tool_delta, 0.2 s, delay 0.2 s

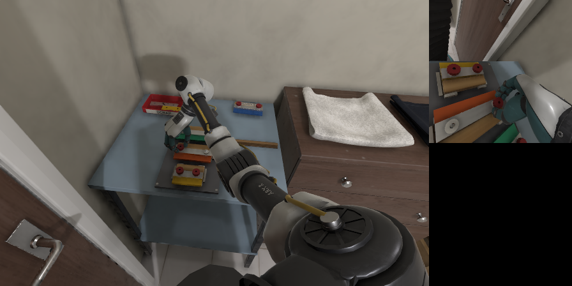R -118 553 519, 0 100 0, -82 0 -57, 23, tips 16 27 125, 24 64 125, 6 64 125, -10 40 66, -21 40 59. Base. Head -39 44. Camera 611, 1 72 70, 100 -2 0

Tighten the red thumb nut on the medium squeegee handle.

R500500500501500511482t501517495i499493498m500493497r500500497l500500497 B500500500 E501500
